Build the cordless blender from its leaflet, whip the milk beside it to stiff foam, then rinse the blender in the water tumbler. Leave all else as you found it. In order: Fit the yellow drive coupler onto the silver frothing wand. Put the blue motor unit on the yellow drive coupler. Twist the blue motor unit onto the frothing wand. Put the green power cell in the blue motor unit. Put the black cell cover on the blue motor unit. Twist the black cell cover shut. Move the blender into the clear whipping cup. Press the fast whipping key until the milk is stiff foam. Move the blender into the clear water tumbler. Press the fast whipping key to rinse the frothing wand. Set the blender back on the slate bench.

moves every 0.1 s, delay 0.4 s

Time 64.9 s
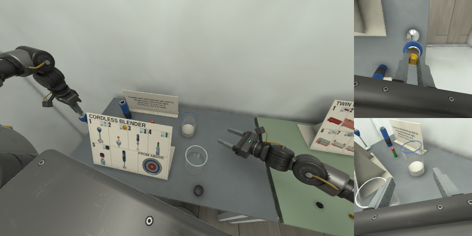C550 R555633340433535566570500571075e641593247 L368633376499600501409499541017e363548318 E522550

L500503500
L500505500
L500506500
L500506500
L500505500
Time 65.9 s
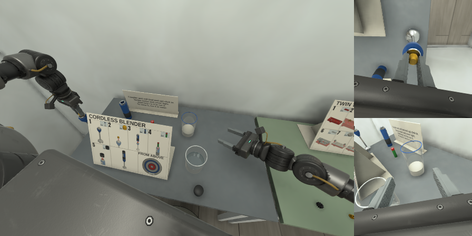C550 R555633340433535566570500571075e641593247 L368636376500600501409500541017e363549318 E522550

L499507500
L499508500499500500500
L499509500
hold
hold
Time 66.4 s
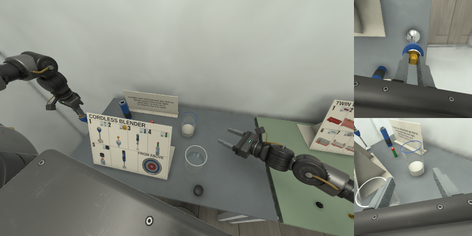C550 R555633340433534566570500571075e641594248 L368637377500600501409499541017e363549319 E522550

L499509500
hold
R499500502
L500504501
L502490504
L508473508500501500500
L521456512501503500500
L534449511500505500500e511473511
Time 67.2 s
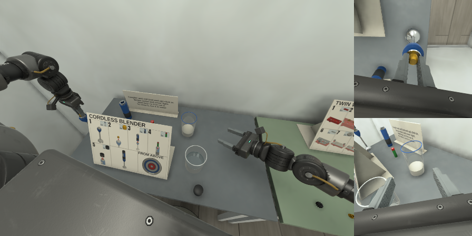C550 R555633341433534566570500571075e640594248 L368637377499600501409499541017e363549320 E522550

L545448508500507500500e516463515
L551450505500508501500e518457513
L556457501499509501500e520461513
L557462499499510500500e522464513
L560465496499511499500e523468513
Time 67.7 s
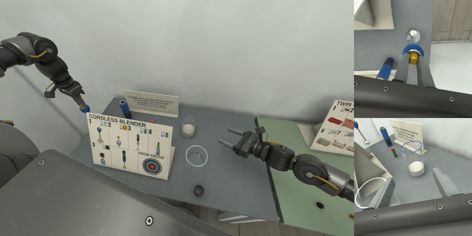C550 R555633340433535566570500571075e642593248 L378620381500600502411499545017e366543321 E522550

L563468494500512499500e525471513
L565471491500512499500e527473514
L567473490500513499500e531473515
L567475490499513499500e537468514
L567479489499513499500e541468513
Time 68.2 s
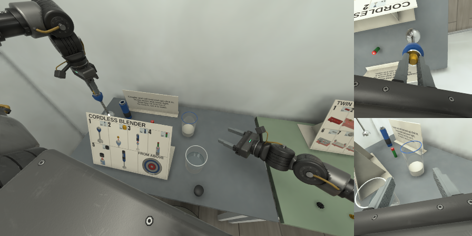C550 R555632340433535566570500571075e641593247 L406600381499600501420498559017e376524327 E522550

L567482488500512500500e543472513
L569484487500513499500e544479514
L569486487499513499500e547482514
L571489486499514499500e550484513
L570492486500513499500e552486511
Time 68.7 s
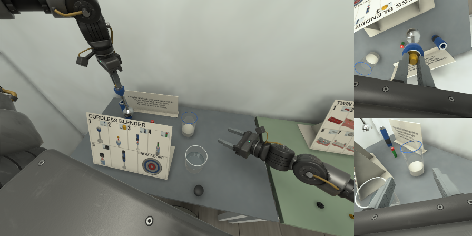C550 R555633340433535566570500571075e641593247 L439588376499600501434499575017e392509334 E522550

L570496485500513499500e554490510
L570499485500513499500e556493509
L569503484500514499500e558497508
L568507484500514499500e559501506
L567512485500513499500e560505504
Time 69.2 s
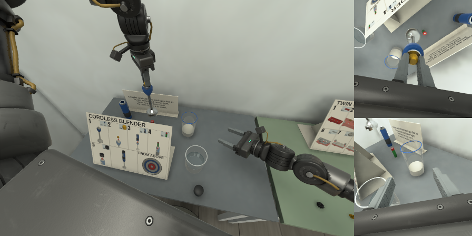C550 R555633340433535566570500571075e641593247 L473582369500600501453499588017e416499340 E522550

L565518485500512500500e560512504
L563524485500512499500e559519504
L560532485500512499500
L555539486500511499500
L548548488500509499500
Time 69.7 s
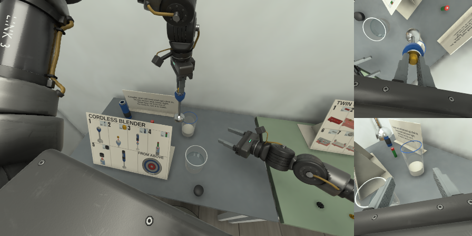C550 R555633340433535566570500571075e641593247 L507585361500600501474499597017e446498343 E522550

L540555490500508499500
L530560493501506499500e537541501
L522561495501505500500e530542501
L512554497e521538502
L506544499e512532503
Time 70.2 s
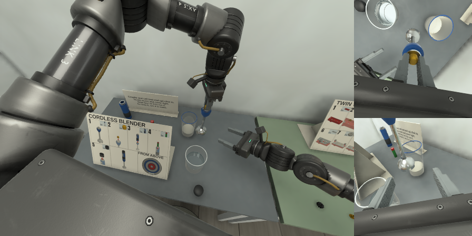C550 R555633340433535566570500571075e641593248 L534605354500600501492499600017e474511344 E522550

L501533500e505523503
L500524500e503517502
L499515500e502510501
L500508500
L500503500
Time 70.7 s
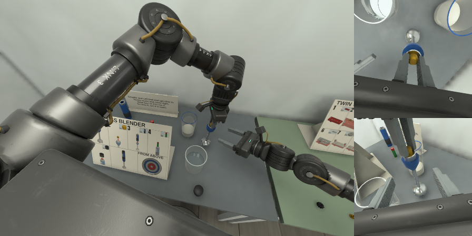C550 R555633340433535566570500571075e641593247 L543631352500600501498499600017e488530345 E522550

hold
hold
L500501500500501500519
hold
hold
hold
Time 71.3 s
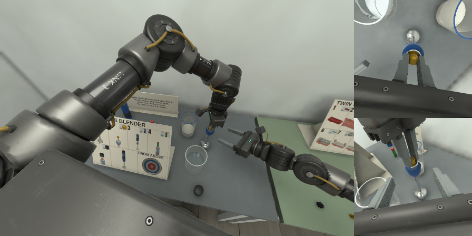C550 R555632340433535566570500571075e641593248 L543637352500600501498499600017e490536345 E522550

hold
L499492500
L498481500500500500539
R496506504 L490473505500502500500
R490514509500500501500 L477473509500504500500
R486518512 L461478517500508500500
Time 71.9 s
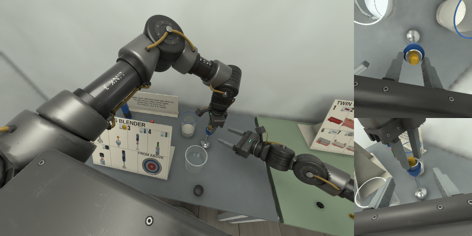C550 R555633340433535566570500571075e641593247 L543637352500600501499499600036e490536345 E522550

R487518513 L448484524499511500500e453478514
R491511509 L440490527499512500500e448480513
L438494527499513500500e443492515
R499500500 L439497525500513500500e442500514
L439499525500513501500e442507512
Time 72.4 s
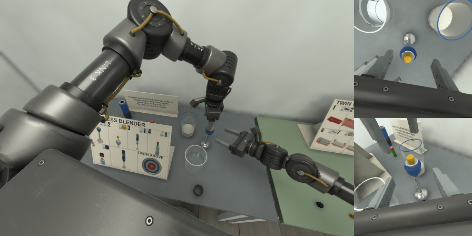C550 R552637343433534566570501571075e637597251 L535626356501600502505498600075e480527348 E522550

L438500527500513501500e443507508
R500500500 L438502528500513501500e444511505
L438504528500513500500e446512502
L439505526500513500500e449517500
L439505526500513501500
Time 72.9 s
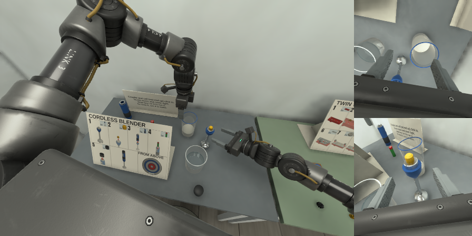C550 R550640346433534566570500571075e635599253 L505623369501600501527499596075e452523355 E522550

L440506526500513501500e457515495
L440508527500513500500
L439509527500512500500
L438510527501513501500e468513492
L439510527501513501500
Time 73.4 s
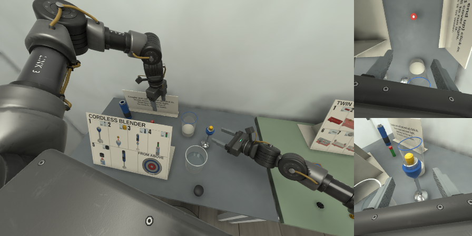C550 R550640345433534566570500571075e636599253 L474625383501600500548499588075e425529356 E522550

L440512526500513500500
L440514526500513500500e486518497
L444516525500512501500e491520499
L449518522501511501500e498522501
L462518517501508500500
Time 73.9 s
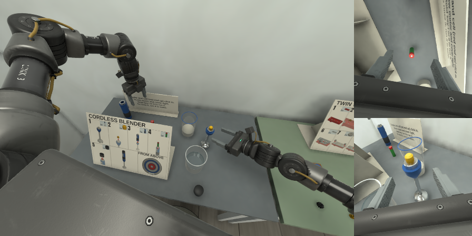C550 R550640345433534566570500571075e636599253 L443630397500600500567500575075e408536352 E522550

L475517511501505500500
L489512506501503501500
L497505502
hold
L501499500500500500500
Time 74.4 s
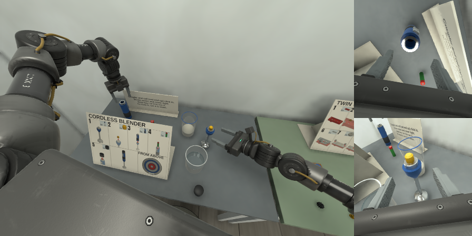C550 R550640345433534566570500571075e636599252 L417638408501600499580500561075e404545352 E522550

L500500500
hold
R498501502 L500503499
R492504507 L500513499
R485508513 L500523498
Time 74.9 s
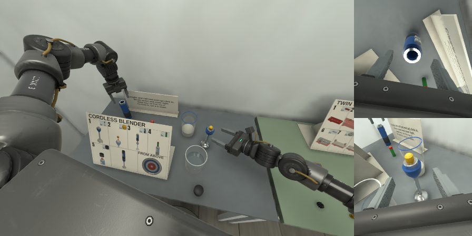C550 R550640345433534566570500571075e635599253 L413641410500600500581500558075e405548353 E522550

R481510517 L500531499
R481509518 L500533500
R484508516 L500530500
R487506512 L500523500
R494503506 L501511500
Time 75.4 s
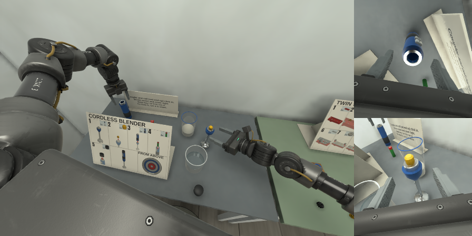C550 R547641348433534566570500571075e633600256 L413645409500600500581500558075e406551353 E522550

hold
hold
R500500499500500500460 L499499499500500500460
R500500500500500500460 L499500500500500500460
R499500500500500500460 L499500500500500500460
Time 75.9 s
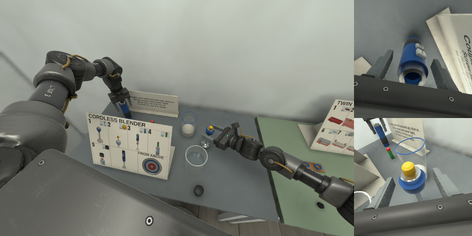C550 R540645355433534566570500571075e626604262 L414658409500600500581500558075e409559354 E522550

R500500500500500500460 L500500500500500500460
R500500500500500500490 L500500500500500500460
R500500499500500500490 L500500500500500500490
R500500499500500499490 L500499500500500500490
L500499500500500500490
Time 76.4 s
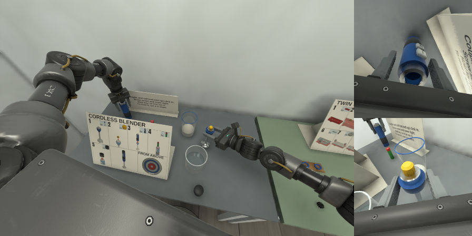C550 R540645355433534566570500571044e626604263 L413658409500600500581500558057e409559354 E522550

hold
hold
hold
hold
hold
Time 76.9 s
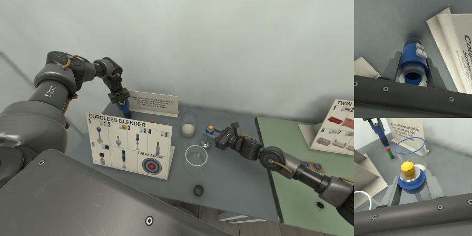C550 R540645355433534566570500571043e626604263 L413658409500600500581500558044e409559354 E522550

hold
L501499499
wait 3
L501487499
L504475498500498500500
L516464493500493500500
R500500500501500500500 L530461486500488500500
L544460481500483500500
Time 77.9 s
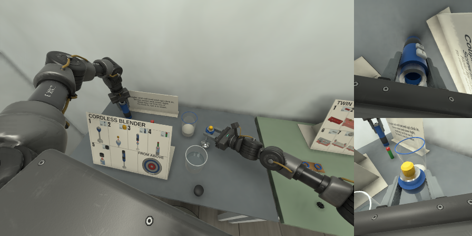C550 R540645355433534566570500571043e626604263 L414658409500600500581500558044e409559354 E522550

R501500500 L552464477500480499500
L556468476500478499500e505483501
L557470475499477500500e513479504
L559472474499476500500e520477506
L560474473499476500500e526478507
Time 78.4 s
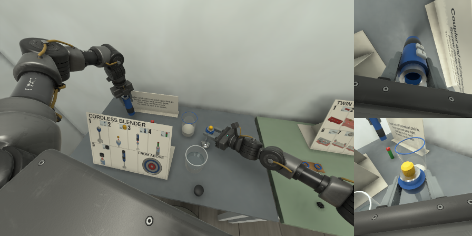C550 R540645355433534566570500571043e626604263 L427641403500600500569500572044e404549352 E522550

L561475473500476499500e531475507
L561476473499476499500e535477507
L559478473499476500500e539477506
L560479473499476500500e542480505
L561480473500475500500e546479503
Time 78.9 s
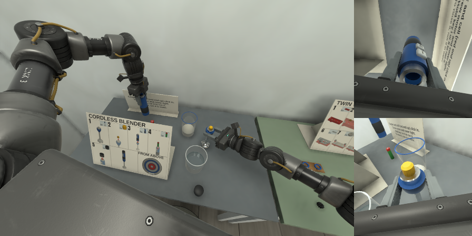C550 R540645355433534566570500571043e626604263 L455627391500600500535500594044e410539353 E522550

L561480473500475499500e547482501
L561481473500476500500e550481498
L561481473499476500500e552481495
L561482473500475500500e554486493
L561484474500475499500e553490491
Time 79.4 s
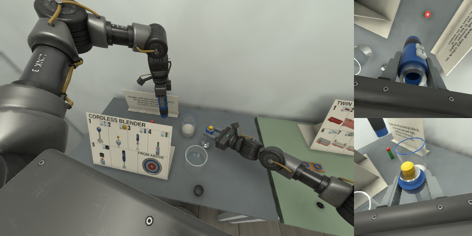C550 R540645355433534566570500571043e626604262 L485617377500600500493500600044e429528356 E522550

L561487473500475499500e555489486
L561488474500475499500e556491483
L558491474500476500500e554497482
L552495477500479500500
L538502482500484500500
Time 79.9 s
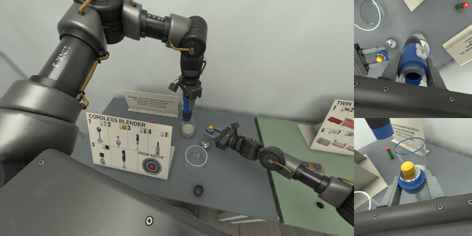C550 R540645355433534566570500571043e626604263 L516608364500600500452500588044e456521353 E522550

L524507489500490499500
R499500500 L511505495500495499500
hold
L499499500
hold
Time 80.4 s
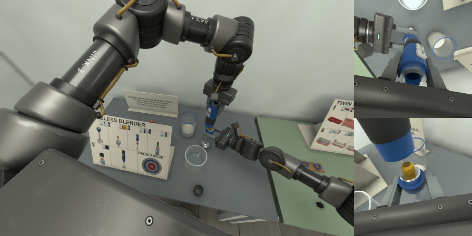C550 R540645355433534566570500571043e625604263 L540607353500600500424500565044e480520345 E522550

hold
hold
hold
L499500500
L499500500
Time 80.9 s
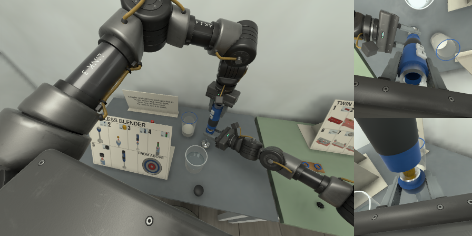C550 R540645355433534566570500571043e626604263 L543608352500600500422500563044e484522345 E522550

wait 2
L500499500500499500500
L500500501500495500500
L500502501500490500500
L500504501500490500500
L500505501500493500500
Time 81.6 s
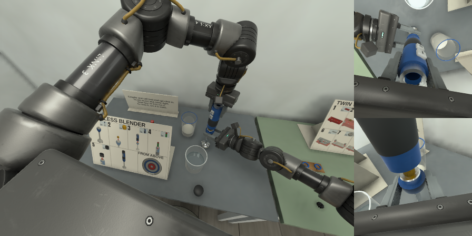C550 R540645355433534566570500571043e626604263 L543608352500600500423500563044e483522345 E522550

L499505500500496500500
L499505499
L499505499
L500505500
L500505500
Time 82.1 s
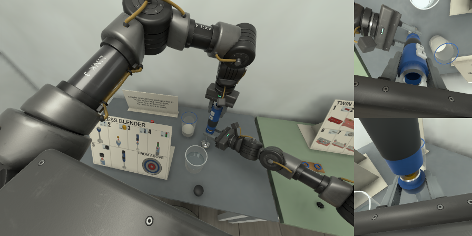C550 R540645355433534566570500571043e626604263 L543610352500600500415500553044e484524345 E522550

L500505500
L500504500
L500503500
L500502499
L499502499
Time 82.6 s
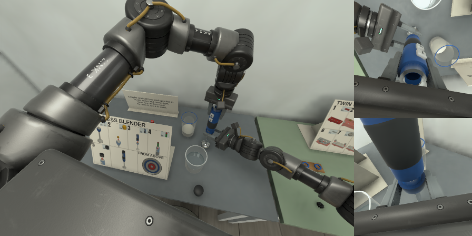C550 R540645355433534566570500571043e626604263 L543613352500600500415500552044e484526346 E522550

L499502500
L500502500
hold
hold
hold
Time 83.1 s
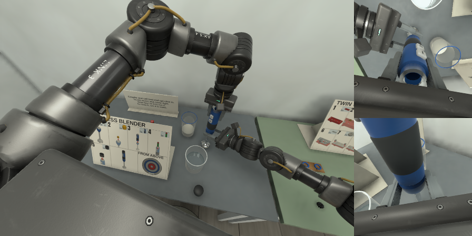C550 R540645355433534566570500571043e626604263 L543615352500600500415500552044e484528346 E522550

L499500501500523500500e502493497
L499500501500545500500
L499501500501557500500
L500501500501557500500e504486493
L500501500501558500500
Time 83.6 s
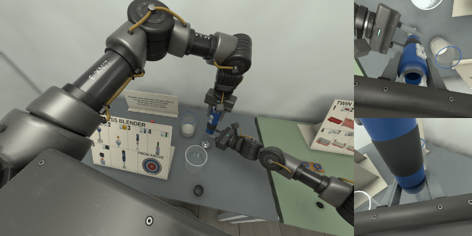C550 R540645355433534566570500571043e626604263 L543616352500600500415500552044e484528347 E522550

L500501500501559500500
L500501500501559500500e506486491
L500501501501559500500
L500501501501558500500
L500501501501557500500e504494495
